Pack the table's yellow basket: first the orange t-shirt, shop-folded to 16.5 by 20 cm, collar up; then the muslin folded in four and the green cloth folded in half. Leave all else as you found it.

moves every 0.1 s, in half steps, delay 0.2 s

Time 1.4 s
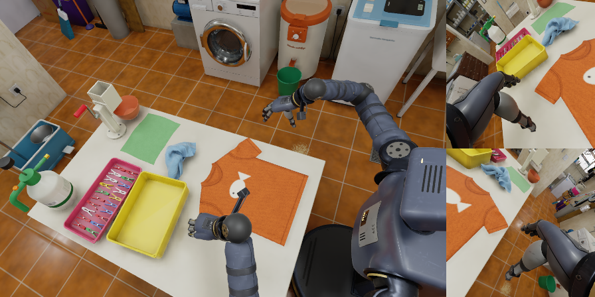C557 R529713412500600500407500536096t515488623i521606624m504606625r487607622l472604602e612708435 L465708306500600500593500464096t515512623i521394624m504394625r487393622l472396602e497694224

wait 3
Re506492500 Le501496498
L500502500
R500502500e513484500 Le502490494
Re516480501 Le502488492
Re519476499 Le502484492
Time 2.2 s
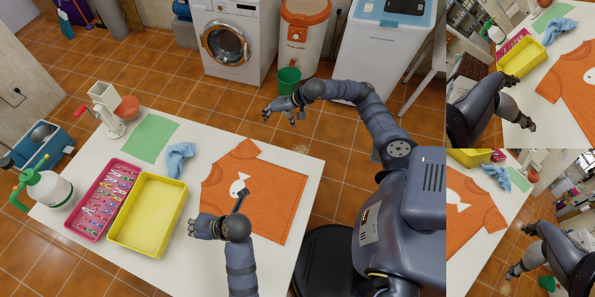C557 R529713412500600500407500536096t515488623i521606624m504606625r487607622l472604602e614706435 L465708306500600500593500464096t515512623i521394624m504394625r487393622l472396602e497693223

Re517476499 Le502486492
Re519470499 Le502482492
Re519470499 Le504482493
Re520466498 Le505480491
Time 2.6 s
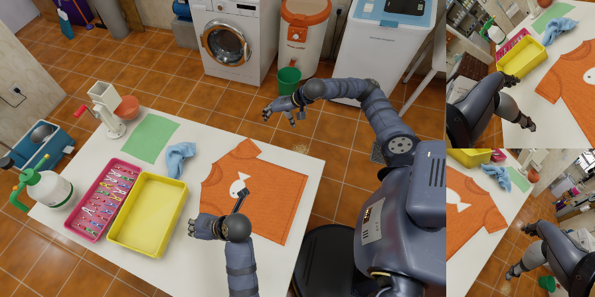C557 R529713412500600500407500536096t515488623i521606624m504606625r487607622l472604602e617700435 L465708306500600500593500464096t515512623i521394624m504394625r487393622l472396602e498690222

Re520464498 Le505478491
Re519462499 Le505478491
Re517464499 Le504480493
Re515464498 Le504480493
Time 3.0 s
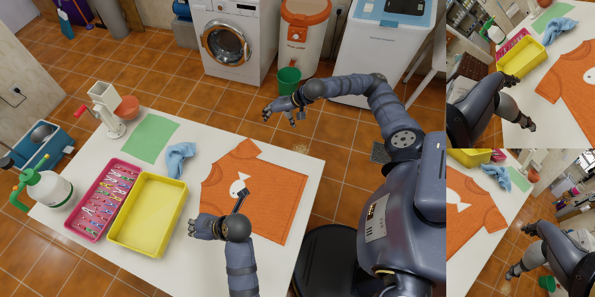C557 R529713412500600500407500536096t515488623i521606624m504606625r487607622l472604602e621692434 L465708306500600500593500464096t515512623i521394624m504394625r487393622l472396602e499685220

Re515464498 Le504478493
Re513466498 Le506480494
Re513464498 Le506478494
Re511460497 Le506474494
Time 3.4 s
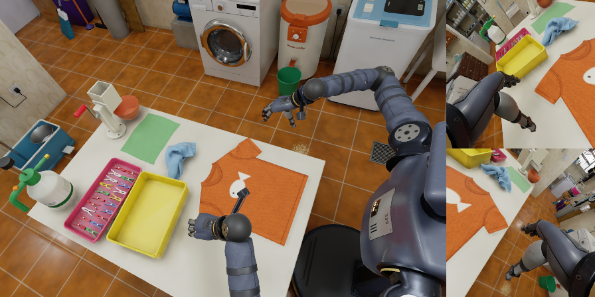C557 R529713412500600500407500536096t515488623i521606624m504606625r487607622l472604602e624685434 L465708305500600500593500464096t515512623i521394624m504394625r487393622l472396602e500681219

Re511460497 Le506474494
Re509462498 Le506474495
Re507466498 Le506476495
Re507468498 Le506476495
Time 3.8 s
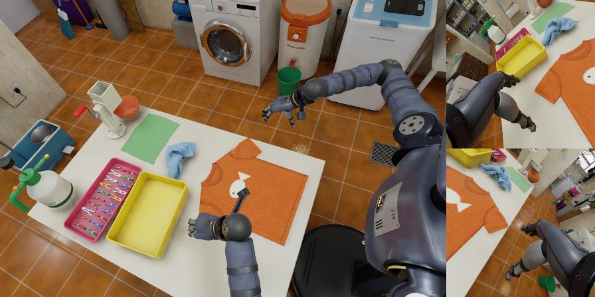C557 R529713412500600500407500536096t515488623i521606624m504606625r487607622l472604602e626676433 L465708306500600500593500464096t515512623i521394624m504394625r487393622l472396602e501675218

R501498498e505472497 L500498500e505480497
Re502478499 Le503484497
Re502484499 Le502486499
Re502486499 Le502488499
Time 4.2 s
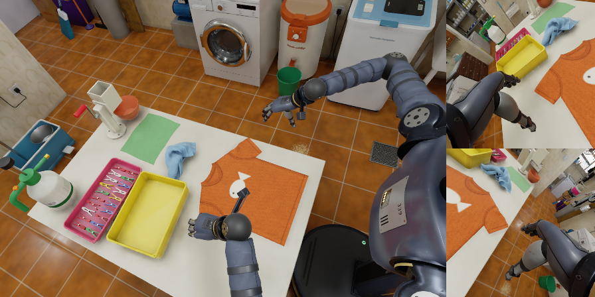C557 R529713412500600500407500536096t515488623i521606624m504606625r487607622l472604602e627670433 L465708306500600500593500464096t515512623i521394624m504394625r487393622l472396602e502671217

hold
Re500492500 Le502494499
hold
hold
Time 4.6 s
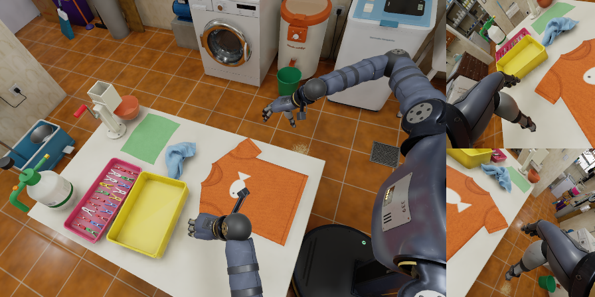C557 R529713412500600500407500536096t515488623i521606624m504606625r487607622l472604602e628668433 L465708306500600500593500464096t515512623i521394624m504394625r487393622l472396602e502669217

hold
hold
R503498490500496500500t500504501i500496501m500496500r500496500l500497502 L513498500500504500500t500496501i500504501m500504500r500504500l500503502
R506498479500492500500t500512501i500488501m500488500r500488500l500491505 L527498502500510500500t500489501i500512501m500512500r500512500l500509505
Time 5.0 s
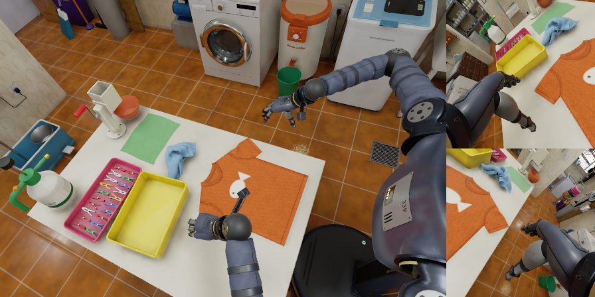C557 R529713412500600500407500536096t515488623i521606624m504606625r487607622l472604602e628668433 L465708306500600500593500464096t515512623i521394624m504394625r487393622l472396602e502669217

R512500466500488500500t500511501i500487501m500488500r500488500 L541500502500516500500i500513501m500512500r500512500
R514500454500484500500t500513500i500488500m500488500r500488500l501491504 L553502504500522500500t500487500i500512500m500512500r500512500l501509504
R517502443500482500500t500512500i500489500m500488500r500488500l501490503 L567504506500526500500t500488500i500511500m500512500r500512500l501510503
R520504435500478500500t500512500i500489500m500488500r500488500l501490502 L575506506500528500500t500487500i500511500m500512500r500512500l500510502
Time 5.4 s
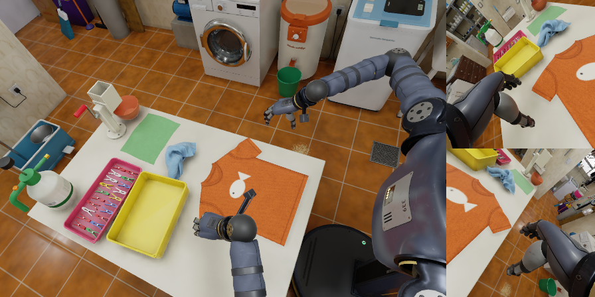C557 R531713406500600500405500530080t515499624i521593626m504595625r488595622l472596607e628668433 L471708306500600500590500456081t515502624i521407626m504405625r488405622l472404607e504669214

R520506435500476500500t500512500i500489500m500488500r500488500l500491501 L577510507500530500500t500487500i500511500m500512500r500512500l500509501
R520508435500476500500t500504500i500499500m500499500r500495500 L577512507501532498500t500495500i500501500m500501500r500505500
R520512435500476500500t501515498i500494499m500497499r500496500l500495500 L574516506501532498500t501484498i500506499m500503499r500505500l500505500
R519514437500476500500t500503500i500497500m500496500r500498500l500496500 L573520507500532500500t500498500i500503500m500504500l500504500e507504490
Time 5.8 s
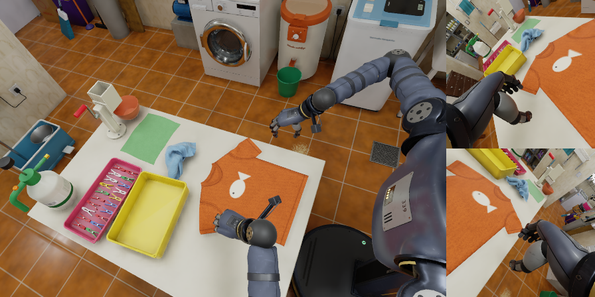C557 R535714393500600500401500514052t515513624i521580626m504581625r488580622l473584609e628670432 L487710307499600500578501438051t515486624i521420626m504419625r488419622l473416609e506670210

R519516437498476499500t500507499i500493499m500495499 L571524507500530500500t500490499i500508499m500506499e507506492
R519520439498474499500t501517496i500488498m500492499 L569530506501530498500t499505500i500501500m500502500e508512494
R518526441500474500500t500497500i500501500m500499500r500499500 L565536505501530498500t499504500i500499500m500501500
R520532441500474500500i500504501 L561542504500532500500
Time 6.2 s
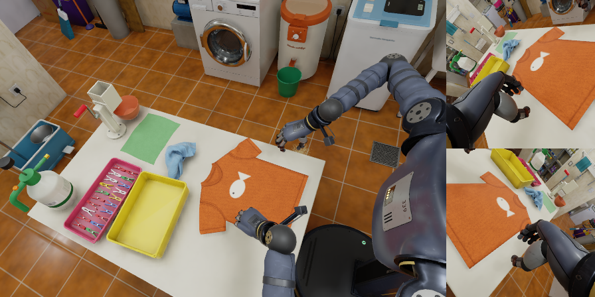C557 R539717379500600500400500496040t515521624i521575625m504577625r488578622l473579609e626674431 L503715309500600500562500421039t515478624i521425625m504423625r488422622l473420609e508672209

R520540448500474500500 L555552504500530500500t500502501
R518548455500476500500 L544558505500528500500
R514554467500480500500 L530558503500520500500
R508554480500486500500 L518554501500512500500
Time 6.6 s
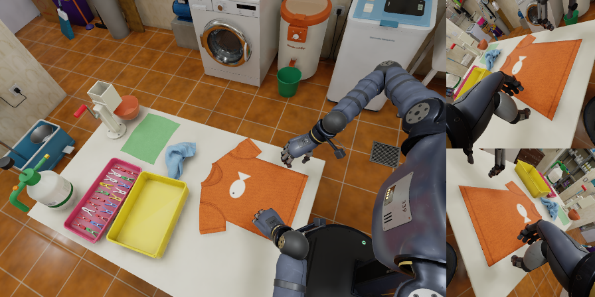C557 R543725367500600501403500476043t515518624i521576625m504576625r488577622l473579609e625681429 L516725310500600500542500409045t515483624i521423625m504424625r488423622l473421609e510678208

R503544489498492499500 L510544501501508498500
R504530495498496499500 L504530501
R502516499 L500514500500502500500
hold
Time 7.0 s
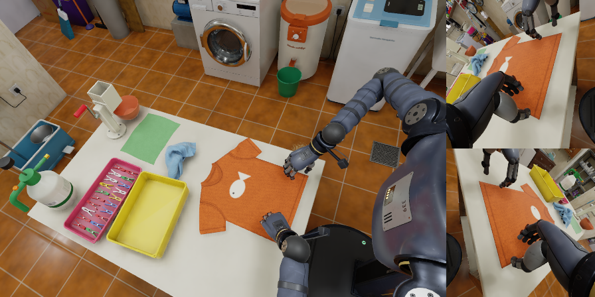C557 R545735363500600500405500467044t515517624i521576625m504576625r488577622l473579609e625684427 L519735310500600500534500406044t515483625i521423625m504424625r488423622l473421609e512682208

hold
L501500498
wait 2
R500504500 L502504501
R500510500 L500510500
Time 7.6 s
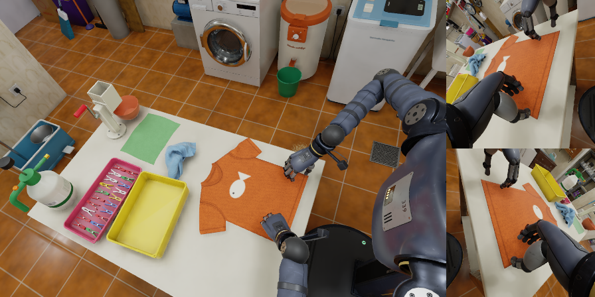C557 R545737363500600500406500467044t515517624i521576625m504576625r488577622l473579609e626684427 L519737310500600500533500406044t515483625i521423625m504424625r488423622l473421609e513682207

R500512500 L500512500
R500510500 L500510500
R500508500 L499508502
R500506500 L500508500
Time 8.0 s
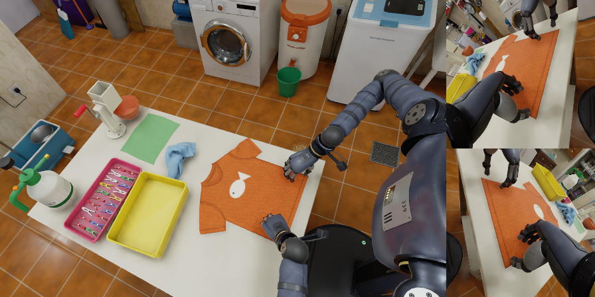C557 R545739363500600500406500467044t515517624i521576625m504576625r488577622l473579609e626685427 L520739310500600500533500406044t515483625i521423625m504424625r488423622l473421609e513683207

R500506500 L500506500
hold
R501502498 L500502500
R500502500
